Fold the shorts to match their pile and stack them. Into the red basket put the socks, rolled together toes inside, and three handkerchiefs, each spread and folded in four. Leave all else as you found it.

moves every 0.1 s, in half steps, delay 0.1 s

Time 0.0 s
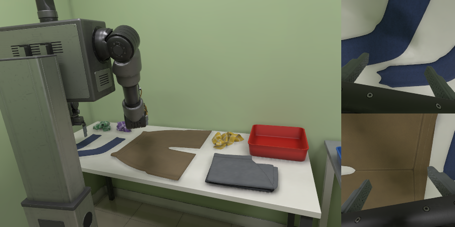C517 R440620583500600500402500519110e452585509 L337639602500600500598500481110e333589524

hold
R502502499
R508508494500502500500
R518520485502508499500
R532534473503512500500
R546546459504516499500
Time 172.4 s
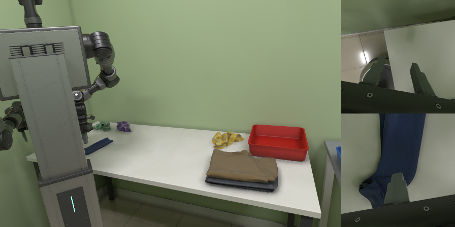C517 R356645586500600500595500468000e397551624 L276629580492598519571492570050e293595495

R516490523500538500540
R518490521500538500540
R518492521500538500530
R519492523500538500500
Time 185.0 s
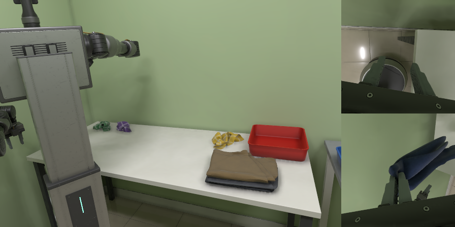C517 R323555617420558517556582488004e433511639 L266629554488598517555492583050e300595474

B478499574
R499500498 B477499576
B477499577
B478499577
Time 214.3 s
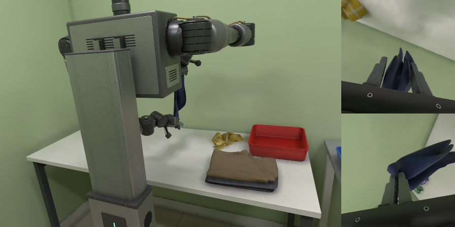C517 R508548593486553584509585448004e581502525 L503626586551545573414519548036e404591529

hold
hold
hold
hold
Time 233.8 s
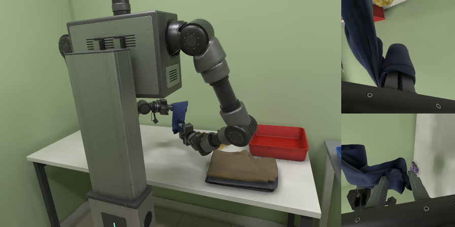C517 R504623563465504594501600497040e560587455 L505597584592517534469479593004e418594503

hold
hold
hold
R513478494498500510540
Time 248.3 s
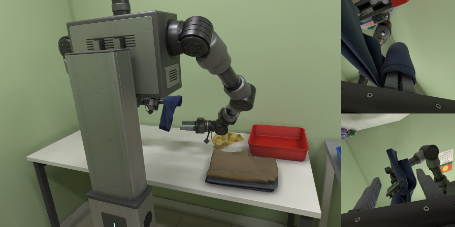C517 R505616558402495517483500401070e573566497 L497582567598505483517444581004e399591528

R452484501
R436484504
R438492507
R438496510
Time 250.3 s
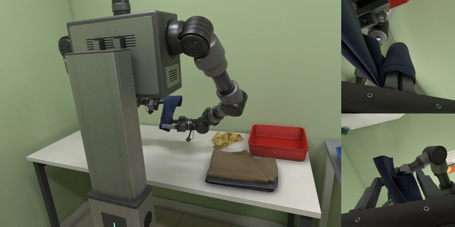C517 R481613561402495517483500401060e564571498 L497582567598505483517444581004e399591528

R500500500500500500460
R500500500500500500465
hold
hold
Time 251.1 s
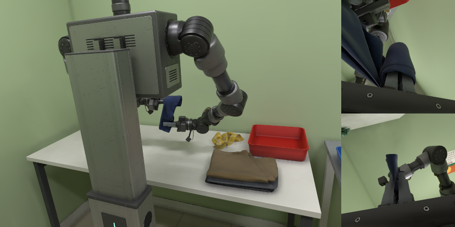C517 R481613561402495517483500401004e564571498 L497582567598505483517444581004e399591528

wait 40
R502500499
hold
hold
hold
R506498513509500498500 L500500500503500500500
R512498529519500497500 L500500500504500499500e488498505
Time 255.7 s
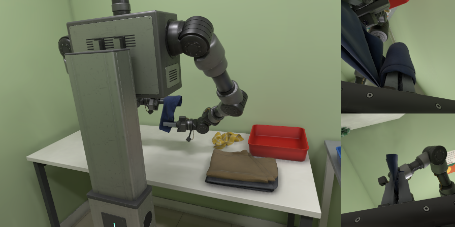C517 R481613561402495517483500401004e564571498 L497582567598505483517444581004e399591528

R515496540527500495500 L500500500504500499500e481496508
R515498540533502493500 L498500501504500499500e481496508
R514492538536502493500 L500498500506500498500e490498506
R515490537539502493500 L500498497507502499500
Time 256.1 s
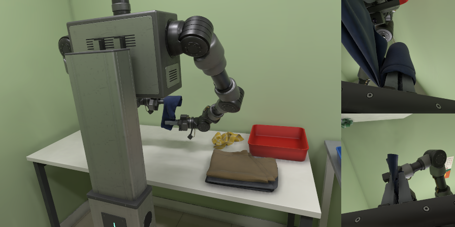C517 R484613568402495517483520404004e561567505 L497582567599505484516442580004e396591529

R515488534539502493500 L500500497
R515486534539504493500 L500500500504500499500
R514484532536504493500 L500500500504500499500
R514482532537502495500 L500500500507500499500
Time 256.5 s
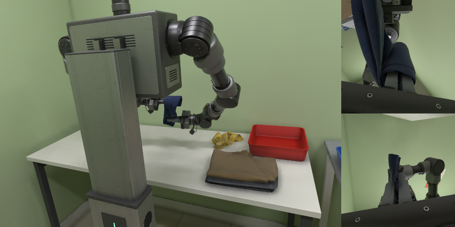C517 R486610574402495517483542411004e560565509 L498582567598505483517439578004e395591530

R514480530537502495500 L500500500507500499500
R513478528539502493500 L500500500507500499500
R513478525538502492500 L500500500509502498500
R513478525536502493500 L500500500509502498500
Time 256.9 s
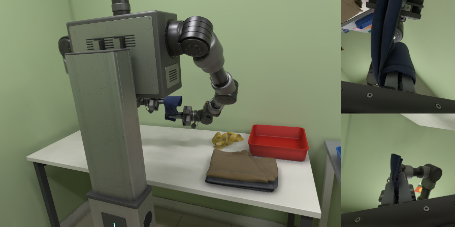C517 R489607581402495517484564425004e559562513 L498582567599505484516436575004e395591530

R512476524536502493500 L500500500509500498500
R508474522539502493500 L499498498509500498500
R505470519539502493500 L499498498510500499500
R506470516537502495500 L499498498510500499500
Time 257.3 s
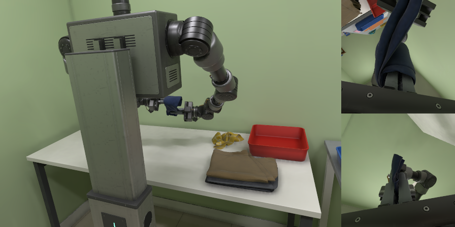C517 R491601586401495516487584447004e560558516 L497582567598505483515430570004e395590530

R506470516537502495500 L500500500510500499500
R506470516539502493500 L500500500509502498500
R505470512539502493500 L500500500509502498500
R503470510537504495500 L499500498509500498500
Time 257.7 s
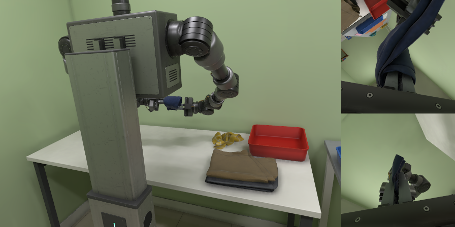C517 R492595589401495516490595470004e563555517 L498582567598505483515426566004e394590530

R504468507537502495500 L499500498512500498500
R502468506537502495500 L500500497514500498500
R504468505539502493500 L500500500514502498500
R503470503539502493500 L500500500513502497500
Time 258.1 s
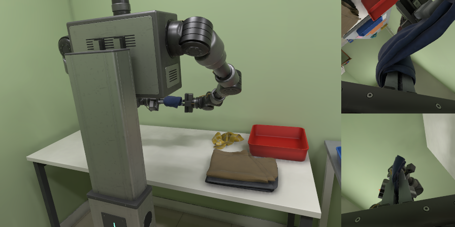C517 R493590590401495516493599492004e565552518 L497582567599505484514421560004e394590530

R503468500539502493500 L500500500513502497500
R503470497537502495500 L500500500514500498500
R503470495537502495500 L499500498513500500500
R500470494539502493500 L499498498512500498500
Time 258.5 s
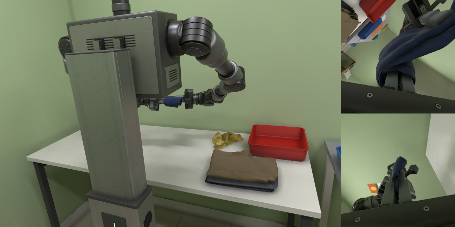C517 R494583591402494517498598522004e570548517 L498582567598505483513415552004e393590531

R499472493539502493500 L499500498513500497500
R502472493539502493500 L500500500514502498500
R501472489539502493500 L500500500514502498500
R501474489535502494500 L500500500512500498500
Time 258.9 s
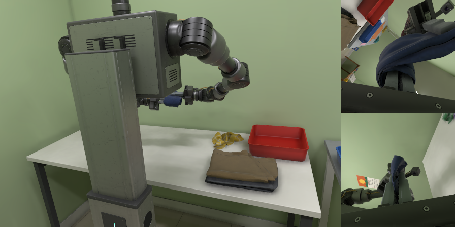C517 R494578589402495517503588547004e575544517 L498582567598506483513411544004e393590531

R501484492523500496500 L499500498509500498500
hold
R500498500 L500500500
hold
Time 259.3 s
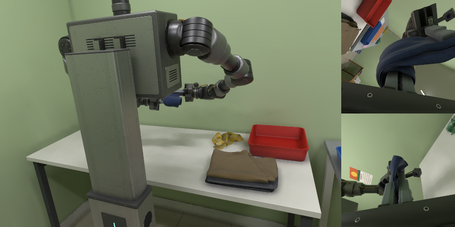C517 R494575588401495516505581558004e576542516 L497582567598505483512409539004e393590531

hold
hold
hold
hold
hold
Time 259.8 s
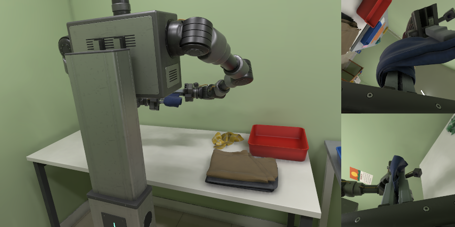C517 R494575588401495516505581558004e576542516 L498582567598505483512409539004e393590531

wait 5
R499498498503500500500
R500492494513502497500 L499500498504500499500
R499484490527502495500 L499500498509500498500
R501478486536502493500 L499500498512500498500
R499478483537502495500 L500500500513500500500
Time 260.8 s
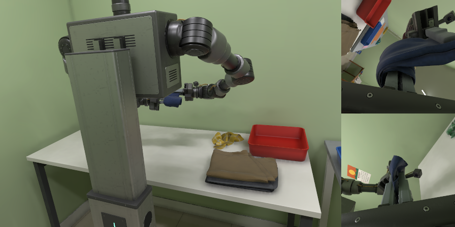C517 R494574587402495517507576565004e578541516 L497582567598505483511408537004e392590531

R499480483536502493500 L500500500514502498500
R499482483536502493500 L500500500513502497500
R499482483536502493500 L500500500513500497500
R499486480537502495500 L499500498512500498500
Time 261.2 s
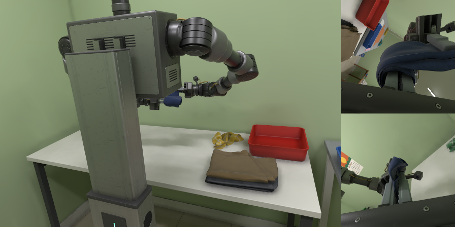C517 R493569583402495517511555583004e582536515 L498582567598505483510404527004e392590532

R498486478539502493500e511476501 L499500498513500500500
R498488478539500493500 L499500498513502500500
R498486478537500495500 L500500500514502498500
R498490478536502493500 L498500501513500497500
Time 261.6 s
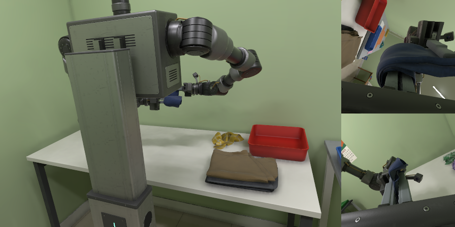C517 R493567579402495517514531594004e584532515 L498582567598506483509402519004e391589532

R496492477536502493500 L498500501513500497500
R498492478539502493500 L499500498514500498500
R498494478539502493500 L500500500514500498500
R498496478539502493500 L500500500514500498500
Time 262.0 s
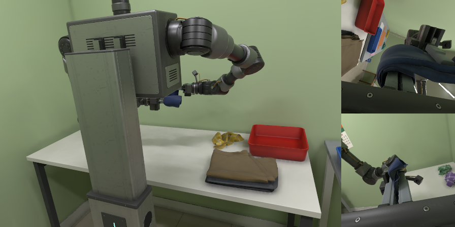C517 R492565575402495517516506598004e586529514 L497582567598506483507401510004e391589532

R496498477539502493500 L500500500515502496500
R496500477537502495500 L500500500516502497500
R496498477539500493500 L500500500514500498500
R498500478538500492500 L500500500514500498500
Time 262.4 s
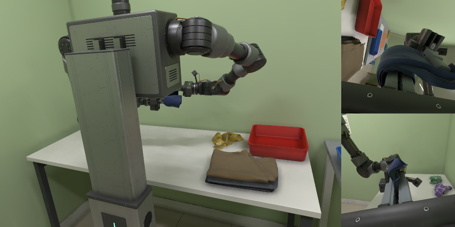C517 R492565571402494517518482597004e587527514 L498582567598505483505400501004e390589533

R496502480539502493500e508496494 L499500498513500497500
R496506480539502493500e506504492 L500500500513500497500
R496506480539502493500e503500497 L500502500513500497500
R497506481539502493500e503494500 L500500500514502498500
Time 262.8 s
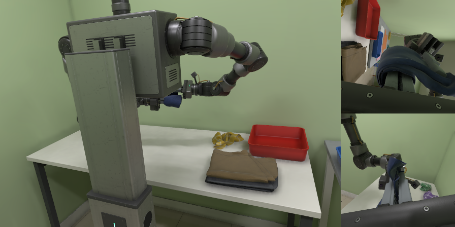C517 R491566567401495516517454587004e589526513 L498582567599505484504401490004e390589533

R497508481540502492500 L498500501514502498500
R496510483539502493500 L498500501514500498500
R497508484527502495500 L500500500513500497500
R498508486 L500500500512500498500
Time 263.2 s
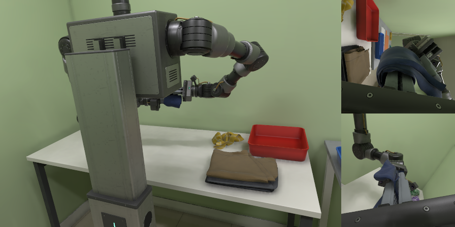C517 R491567564402495517516434573004e589526513 L498582567598505483502402482004e389589533

R500510487504500499500 L500500500512500498500
R498510488 L500500500512500498500
L500500500509500498500
R497502497
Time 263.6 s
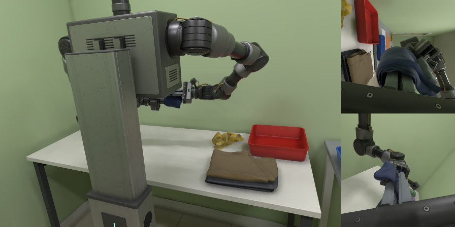C517 R490569561402495517515429569004e589526513 L498582567598505483501403474004e389589533

hold
hold
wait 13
R502494496500500500524
R499490490 L500500500503500500500
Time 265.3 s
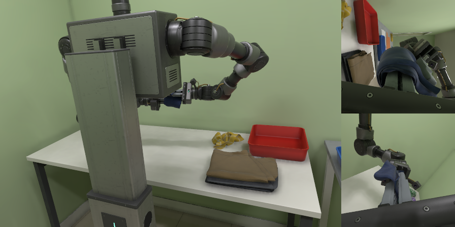C517 R490569561402495517515429569004e589526513 L498582567598505483500404472004e389589533

R500492472 L499500498507500499500
R500498456 L499500498516502497500
R502510449e521510469 L499500498520502496500
R504518452e520518468 L500498500525502495500
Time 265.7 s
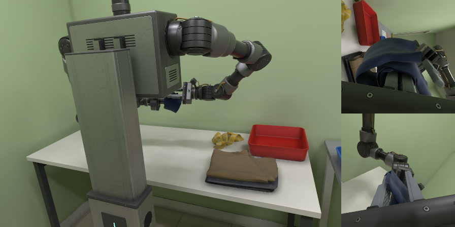C517 R490568555402495517515429569028e591525511 L497582567598505483499406466004e388589534

R508524454 L500500500526500497500
R510522455 L500500500526500497500
R514520452e517512467 L500500500527502495500
R519518448e525512455 L500500500529502494500
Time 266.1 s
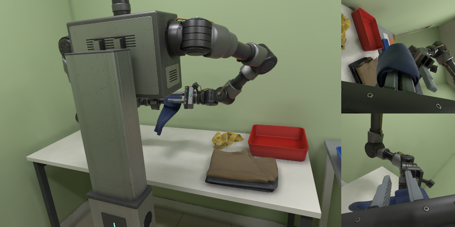C517 R491573546402495517515429569028e594528505 L497582567599506484497413450004e387588534

R523514444e527510451 L500500500530502496500
R523512447e525506455 L500500497527502495500
R517508465e517502470 L500498500519500497500
R507504486e507502486 L500498500509500498500
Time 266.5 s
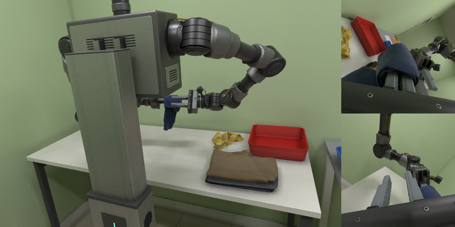C517 R496576535402495517516429569028e600530495 L498582567598506483493425434004e386588535

hold
hold
hold
hold
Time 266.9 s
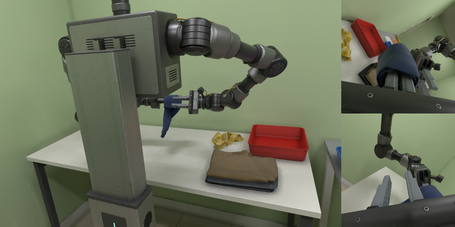C517 R496576535402495517515429569028e600530495 L497582567598505484493426433004e386588535

hold
hold
hold
hold
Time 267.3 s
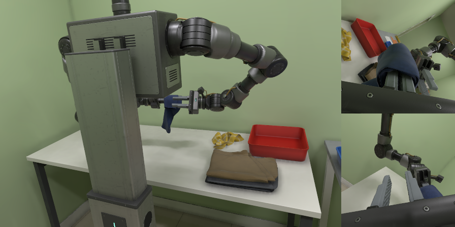C517 R496576535402495517515429569028e600530495 L498582567598505484493426433004e386588535

hold
hold
hold
hold
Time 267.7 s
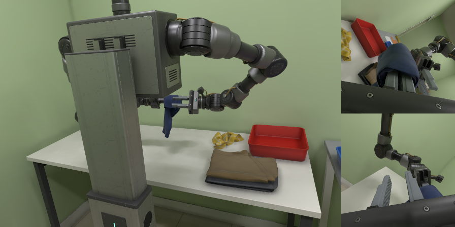C517 R496576535402495517515429569028e600530495 L498582567598505484493426433004e386588535

hold
hold
hold
hold
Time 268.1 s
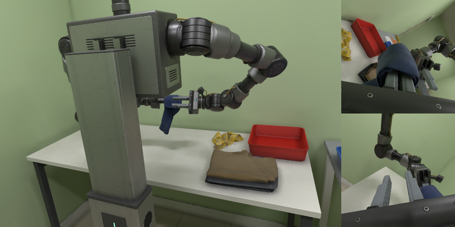C517 R496576535402495517515429569028e600530495 L498582567598505484493426433004e386588535

hold
hold
hold
hold
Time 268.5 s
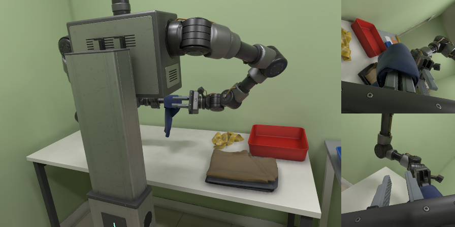C517 R496576535402495517515429569028e600530495 L498582567598505484493426433004e386588535

hold
hold
hold
hold
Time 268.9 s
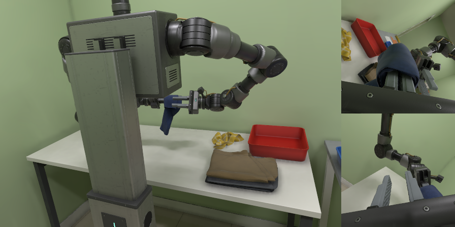C517 R496576535402495517515429569028e600530495 L498582567598505484493426433004e386588535

hold
hold
hold
hold
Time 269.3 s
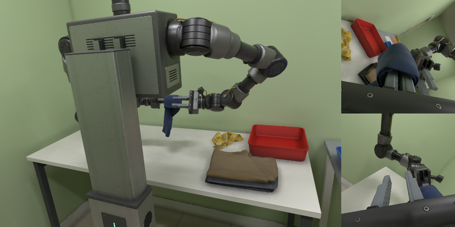C517 R496576535402495517515429569028e600530495 L498582567598505484493426433004e386588535

hold
hold
hold
hold
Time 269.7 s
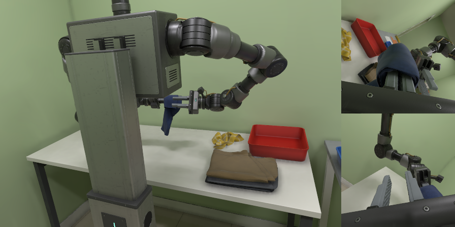C517 R496576535402495517515429569028e600530495 L498582567598505484493426433004e386588535

hold
hold
hold
hold
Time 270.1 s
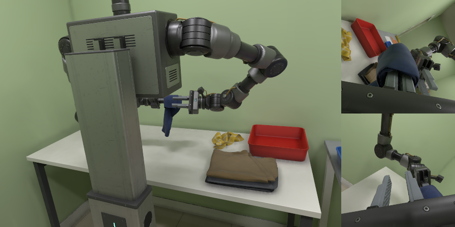C517 R496576535402495517515429569028e600530495 L498582567598505484493426433004e386588535

hold
hold
hold
hold
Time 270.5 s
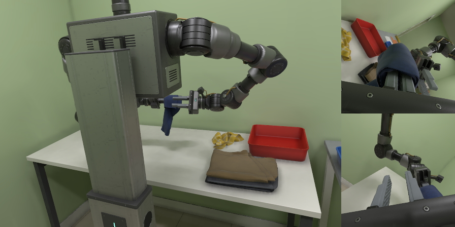C517 R496576535402495517515429569028e600530495 L498582567598505484493426433004e386588535

hold
hold
hold
hold
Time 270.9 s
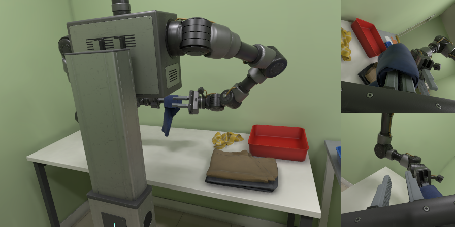C517 R496576535402495517515429569028e600530495 L498582567598505484493426433004e386588535

hold
hold
hold
hold
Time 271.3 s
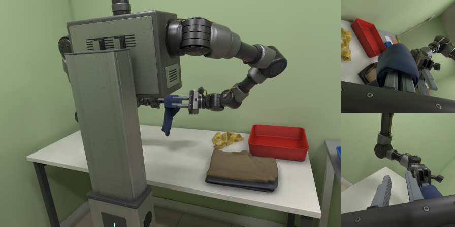C517 R496576535402495517515429569028e600530495 L498582567598505484493426433004e386588535

hold
hold
hold
hold
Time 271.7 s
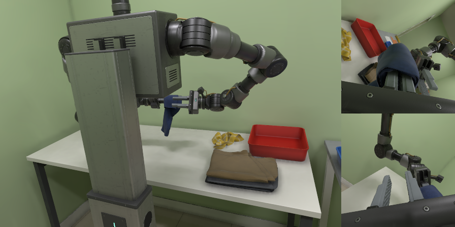C517 R496576535402495517515429569028e600530495 L498582567598505484493426433004e386588535

hold
hold
hold
hold
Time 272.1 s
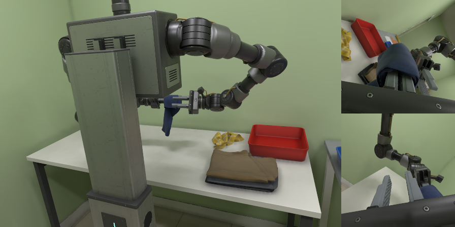C517 R496576535402495517515429569028e600530495 L498582567598505484493426433004e386588535

hold
hold
hold
hold
